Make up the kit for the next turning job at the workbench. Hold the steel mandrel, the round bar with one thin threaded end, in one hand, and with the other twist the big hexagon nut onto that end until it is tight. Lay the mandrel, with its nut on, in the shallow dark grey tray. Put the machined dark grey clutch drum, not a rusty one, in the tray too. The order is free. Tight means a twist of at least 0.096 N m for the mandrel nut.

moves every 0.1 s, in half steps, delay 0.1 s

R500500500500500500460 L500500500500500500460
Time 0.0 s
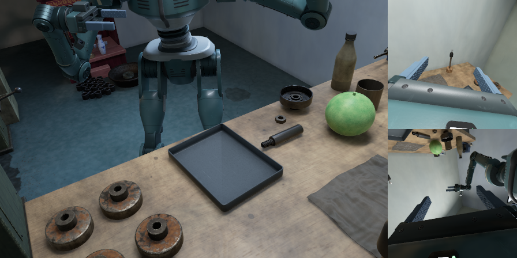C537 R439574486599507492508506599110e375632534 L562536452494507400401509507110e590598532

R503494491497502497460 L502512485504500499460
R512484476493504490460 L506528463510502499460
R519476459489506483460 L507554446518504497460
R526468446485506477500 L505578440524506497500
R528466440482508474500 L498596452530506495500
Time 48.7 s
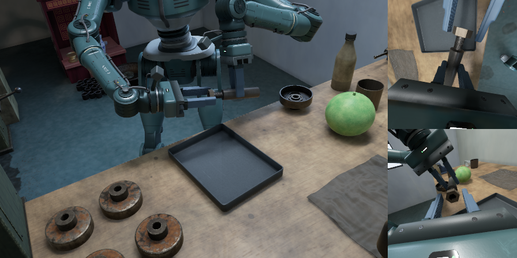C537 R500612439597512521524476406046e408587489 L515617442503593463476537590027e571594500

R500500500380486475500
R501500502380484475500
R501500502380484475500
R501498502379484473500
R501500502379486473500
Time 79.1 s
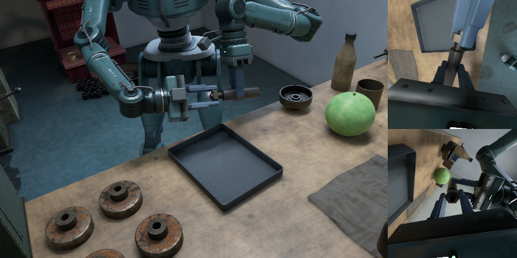C537 R503613439597512522498416554030e412592490 L515617441503593463476536590027e571594500

R500500500620516525500
R500500500620514525500
R500500500620514525500 L498494501
R500498500620514525500e501484496
R500498500620516525500
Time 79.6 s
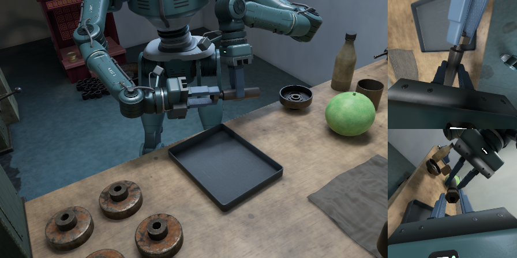C537 R503613439597512522520410460030e412590490 L515617441504593463476536590027e571594500

R500500500620516525500
R500500500620516525500
R500500500620516525500
R500500500620516525500
R502500499619516523500
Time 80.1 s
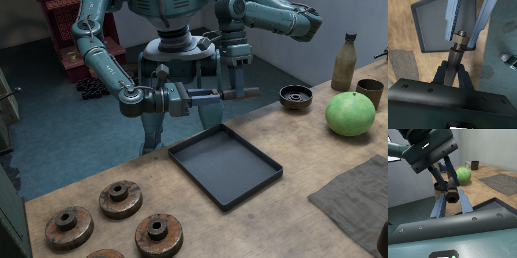C537 R503613439597512522522500402030e411586489 L515617441504593463477536590027e571594500

R502500499618516525500
R502500499618516525500
R501500502618516525500e499482496
R501500502620516525500
R502500501621516527500
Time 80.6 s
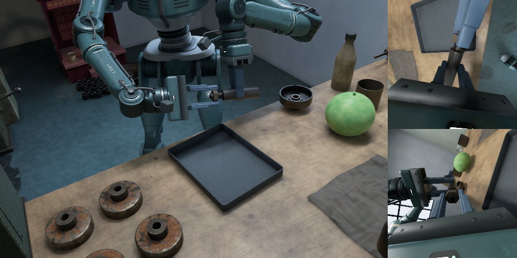C537 R503613439597512521496594465030e412583488 L515617442503593463476536590027e571594500

R502500501612514525516
R501500502572510516500
hold
hold
hold
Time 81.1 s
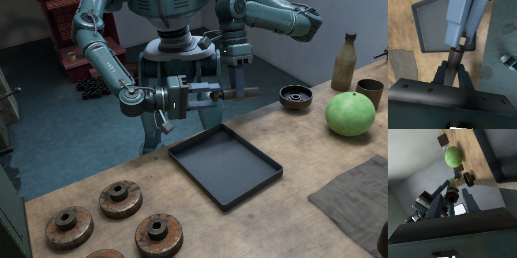C537 R503613439597513521484597518046e412581488 L515617441503593463475536590027e571594500

hold
R500498500451494489500
R500500500404488478500
R500500500382484475500
R500500500380484475500
R500498500380486475500
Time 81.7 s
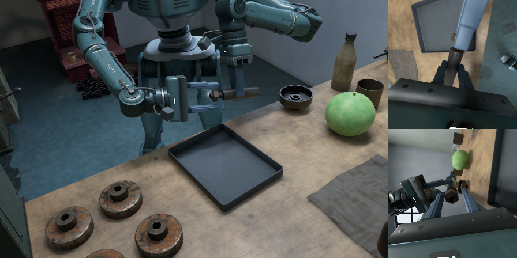C537 R503613439597512521499589454046e412583488 L515617441503593463476536590027e571594500

R498500501380486475500e498506499
R498500501380486475500
R500498500380486475500
R500500500380486475500
R498500501380484475500
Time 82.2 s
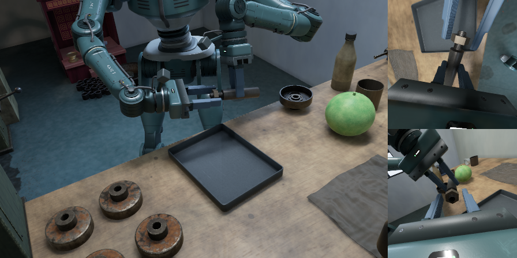C537 R503613439597512521521498402046e411586489 L515617441503593463476536590027e571594500

R498500501382484475500
R501498502382484475500
R501500502379486473500
R500500500379486473500
R498500501380486475500
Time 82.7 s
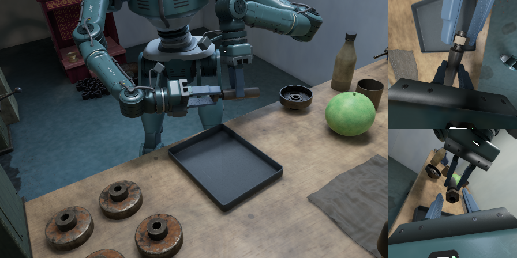C537 R503613439597511521517406472046e412590490 L515617441503593463476536590027e571594500

R501500502380484475500e503502503
R500498500380484475500
R500498500380486475500
R500500500381486473500
R498500501381486473500
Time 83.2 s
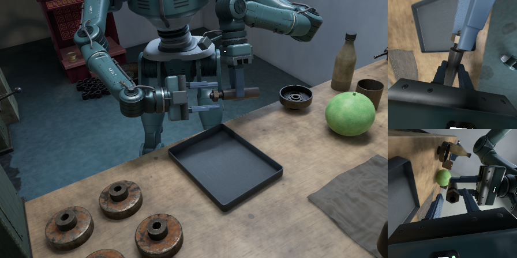C537 R503613439597512522495424564046e412591490 L515617441503593463476536590027e571594500

R501500502380484475500
R501500502380486475500
R501500502380486475500
R498500501380486475500
R498498501380484475500
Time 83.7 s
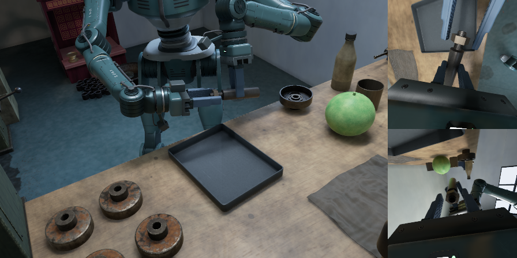C537 R503613439597513521476524594046e412595491 L515617441503593463476536590027e571594500

R501500502380484475500
R501500502380484475500e502504501
R500500500389486477479
R500500500428492484500
R500500500473496493500
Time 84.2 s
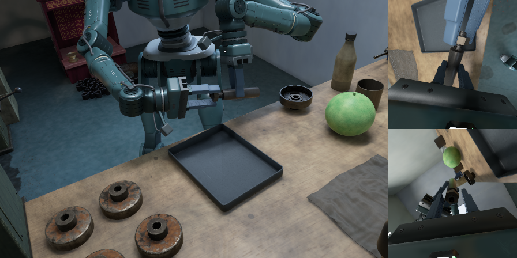C537 R503613439597513521483597520034e413597492 L515617441503593463476536590027e571594500

hold
R500500500500500500495
hold
R498500501509502502500
R498500501549506511500
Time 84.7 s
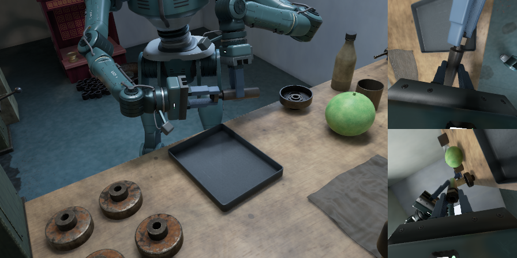C537 R503613439597512521484597518028e413597492 L515617441503593463476536590027e571594500

R500500500592512521500
R500500500614514525500
R501500502620514525500
R501500502620514525500
R500500500620516525500e494486495
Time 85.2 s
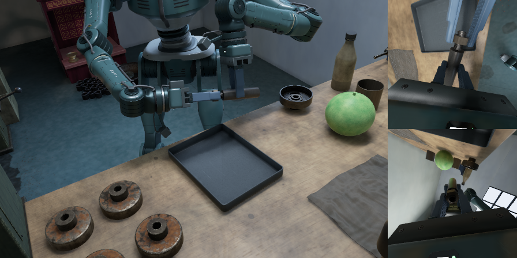C537 R503613439597513522475543587028e413595492 L515617441504593463476536590027e571594500

R500500500620516525500
R500498500620516525500
R500498500620516525500
R500498500620516525500
R500500500620516525500
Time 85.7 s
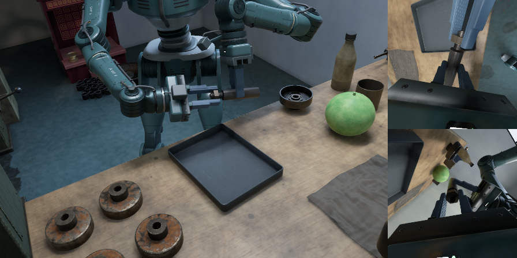C537 R503613439597513523493430571028e413592491 L515617441504593463476537590027e571594500

R500500500620516525500
R500500500620518525500
R502498499618518525500
R502498499618518525500
R502500499620516525500
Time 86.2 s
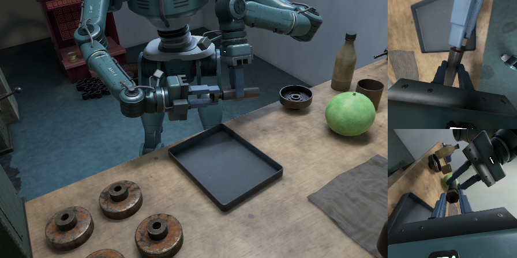C537 R503613439597512523517403481028e412590490 L515617441503593463477537590027e572594500

R501500498620518525500e496486495
R501500498618518525500
R502500499618518525500
R502500499618516525500
R502500499621516527500
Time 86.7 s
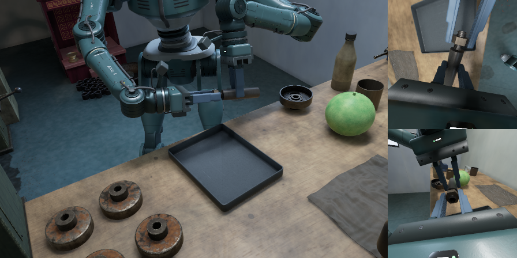C537 R504613439597511522524477406028e412587489 L515617441503593463477536590027e572594500

R502500499621516527500
R502500499619516527500
R502500499619516527500
R502500499619516527500
R501500502619516527500e501482496
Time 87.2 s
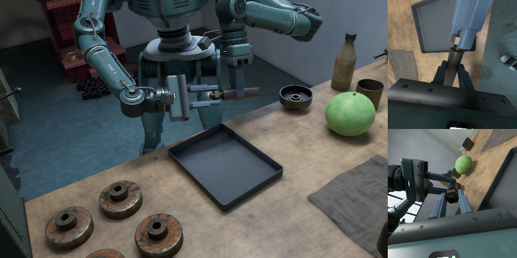C537 R504613439597512522505578437028e413585489 L515617441503593463476536590027e572594500

R501500502618516525500
R501500502611514523518
R502500501572510516500
R502500499527504507500
hold
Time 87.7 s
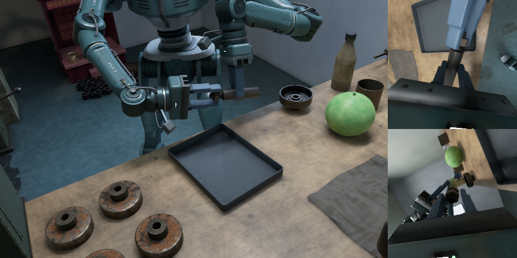C537 R504613439597513521483597518046e413582488 L515617441503593463475536590027e571594500

R498500501500500500500
hold
hold
hold
R500498500451494489500
R500498500402488479500
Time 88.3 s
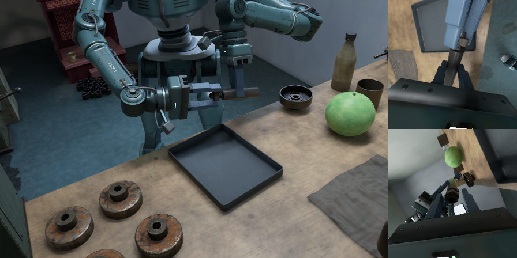C537 R504613439597513521483597518046e413582488 L515617441503593463476536590027e571594500

R500500500382486475500
R500500500382484475500
R498500501380484475500e499506502
R499500502380486475500
R500500500380486475500
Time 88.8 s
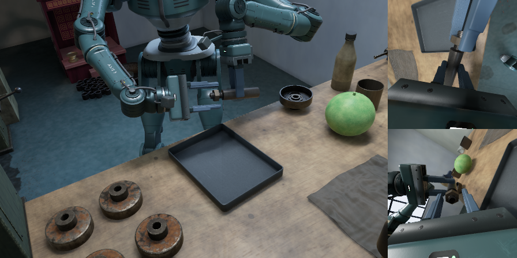C537 R504613439597512521507569428046e413584489 L515617441503593463476536590027e571594500

R500500500380486475500
R500500500380484475500
R498500501380484475500
R500500500379486473500
R501498502381486473500
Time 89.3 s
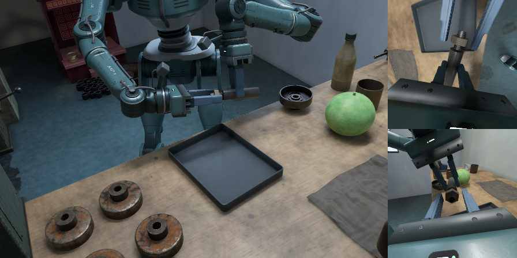C537 R504613439597512521525455414046e412588490 L515617441503593463476536590027e571594500

R499500502382486475500e498504501
R498500501380486475500
R500500500380484475500
R500500500380484475500
R501500502380486475500
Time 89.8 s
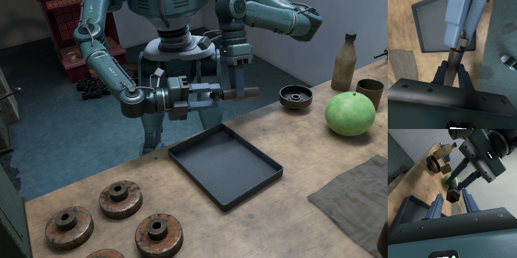C537 R504613439597512522513401493046e413590490 L515617441503593463476536590027e571594500

R501498502379486473500
R500498500379486473500
R500500500380484475500
R498500501380484475500
R501500502382486475500
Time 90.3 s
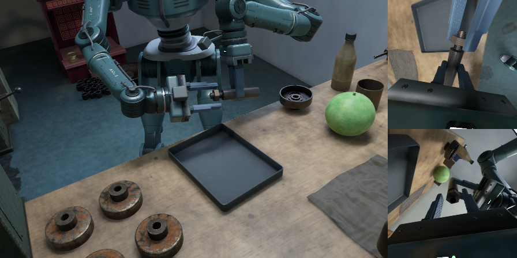C537 R504613439597512522487449585046e413593491 L515617441503593463476536590027e571594500

R501500502382486475500
R500500500380484475500
R500498500380484475500
R501500502379484473500
R498500501379486473500e496506501
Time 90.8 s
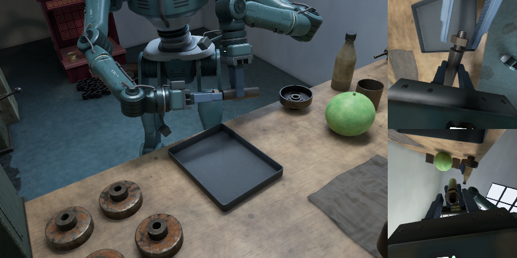C537 R504613439597513522475563573046e414596492 L515617441503593463476536590027e571594500

R500500500389486477479
R498498501429492486500
R501498502473496493500
hold
hold
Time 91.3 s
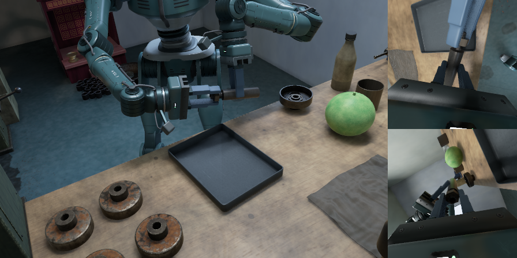C537 R504613439597512521484597518030e414596492 L515617441503593463476536590027e571594500

hold
R499500502507502502493
R499500502547506511504
R501502502592510521500
R500500500616514524500
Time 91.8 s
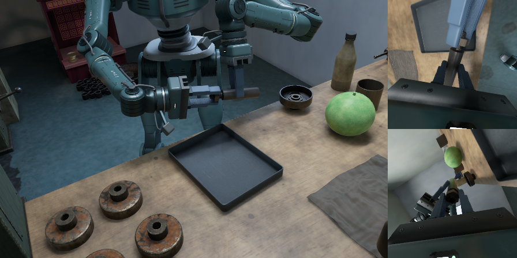C537 R504613439597512521481593531030e413596492 L515617442503593463476536590027e571594500

R501500502620514525500
R499498502620514525500
R501500502620514525500
R500500500621516527500
R500500500619514527500
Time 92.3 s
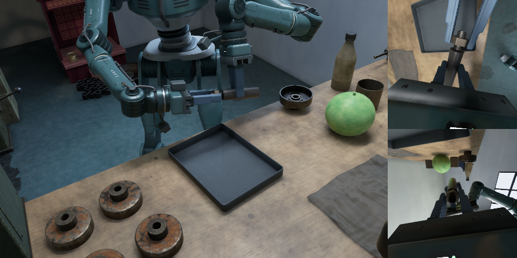C537 R504613439597512522477511597030e413594491 L515617441503593463476536590027e571594500

R500498500618514525500e497484497
R501500502620516525500
R500500500620516525500
R500498500620514525500
R500498500620514525500
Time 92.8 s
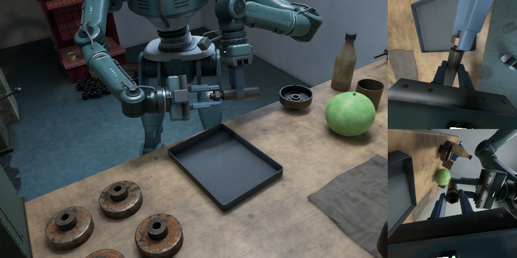C537 R504613439597512522498416554029e413592490 L515617441504593463475536590027e571594500

R500500500620516525500
R500500500618516525500
R500500500618514525500
R500498500620514525500
R501498502620516525500e494484495
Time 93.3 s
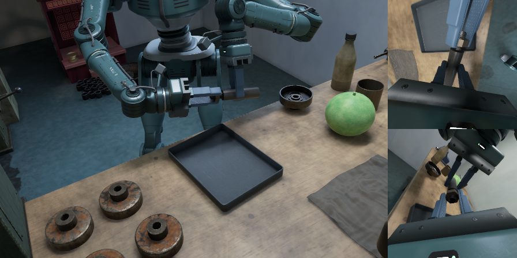C537 R504613439597512522523422442028e413589490 L515617441504593463476536590027e571594500

R500498500620516525500
R500500500620516525500
R502500499620516525500
R500498500620516525500
R500498500620516525500
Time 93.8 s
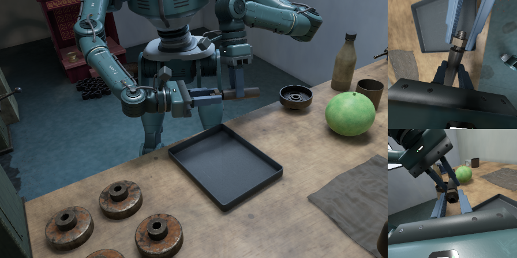C537 R504613439597513522521511403028e413586489 L515617441503593463476536590027e571594500

R502500499620518525500
R502500499620518525500
R502500499618518525500
R502500499618516525500e506484498
R502500499611516523518
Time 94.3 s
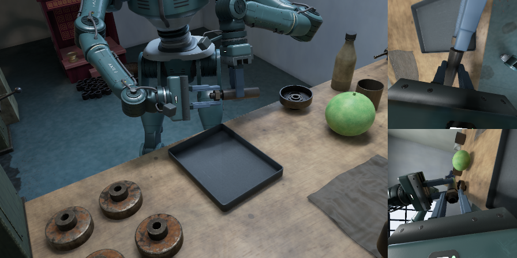C537 R504613439597513522496594465028e413583488 L515617441503593463477536590027e572594500

R502500499571512514500
R500500500527506507500
hold
hold
hold
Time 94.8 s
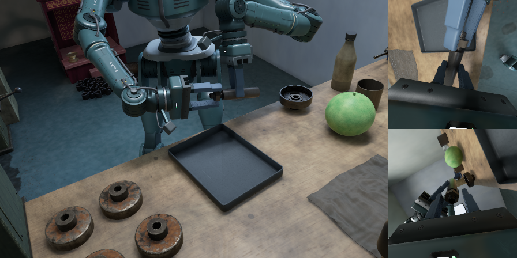C537 R504613439597513521483597518046e414581488 L515617441503593463475536590027e571594500

R500498500451494489500
R500498500404488478500
R498500499382486475500
R498500501380486475500
R500500500380484475500
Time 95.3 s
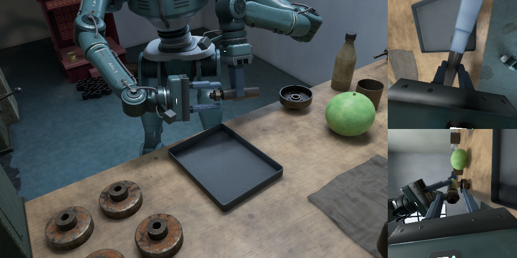C537 R504613439597512521499589454046e412584488 L515617441503593463476536590027e571594500

R501500502380484475500
R500500500380486475500e500506500
R498498501380486475500
R500498500380486475500
R500500500380484475500
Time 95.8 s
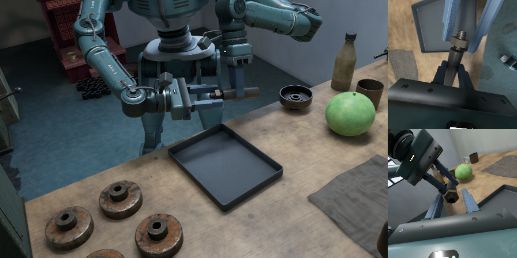C537 R504613439597512521520509402046e412586489 L515617441503593463476536590027e571594500

R500500500380484475500
R501500502379484473500
R501500502381486473500
R499500502382486475500
R498498501380486475500
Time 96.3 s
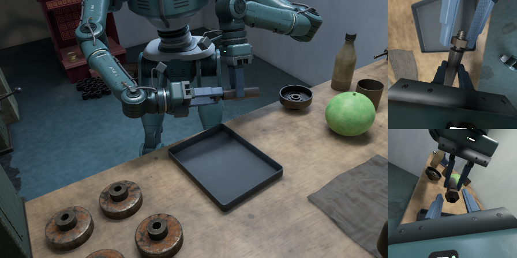C537 R504613439597511522521415452046e413589490 L515617441503593463476536590027e571594500

R500500500380486475500
R500500500380484475500e507504502
R500500500380484475500
R500498500379486473500
R501500502381486473500
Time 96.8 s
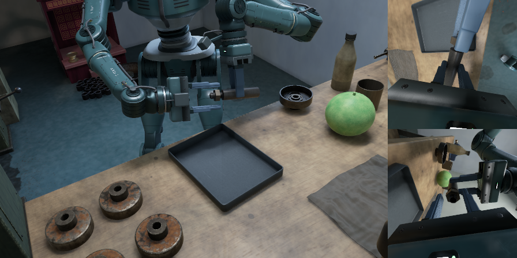C537 R504613439597512522495424564046e414592491 L515617441503593463476536590027e571594500

R499500502380486475500
R501500502380484475500
R500500500380484475500
R500500500382484475500
R498498501380486475500e496506499
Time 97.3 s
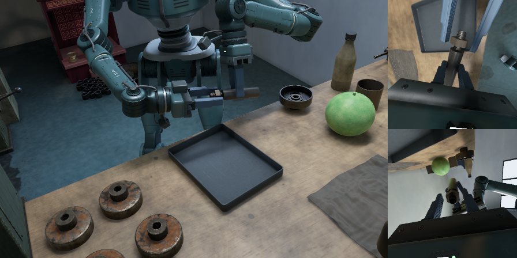C537 R504613439597513522477513596046e414594491 L515617441503593463476536590027e571594500

R498500501379486473500
R500500500379486473500
R501500502389486477479
R501498502429490486500
R498498501473496493500
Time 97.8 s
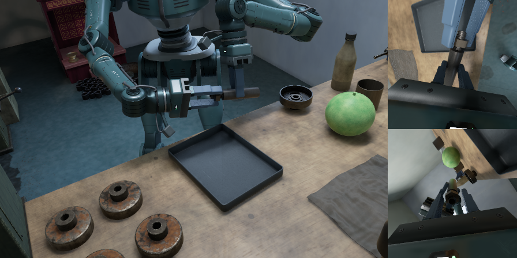C537 R504613439597513521483596523035e414597492 L515617441503593463476536590027e571594500

R501500502496500499500
R501500502509502502500
R501500502549506511492
R501500502592510521500
R501500502614514525500
